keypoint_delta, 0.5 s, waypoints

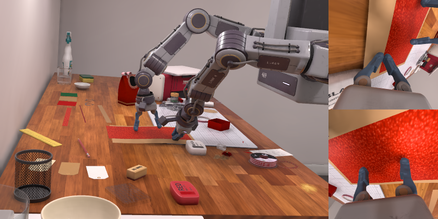R -19 412 1476, 17 98 3, -97 17 -19, 72. L 84 414 1399, -24 79 57, -11 -61 79, 0. Base. Camera 439, 2 23 97, 99 -10 0

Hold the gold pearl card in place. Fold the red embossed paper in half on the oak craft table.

R500508500 L500504500500501500500501500 B500500500
